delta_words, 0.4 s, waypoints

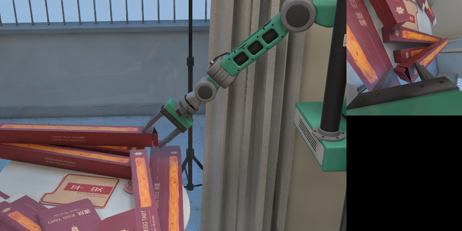R -79 729 1422, -70 71 10, -70 -71 9, 69. Camera 824, -1 42 91, 100 1 0

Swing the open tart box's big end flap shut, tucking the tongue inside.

R left 2 down 6 close 11
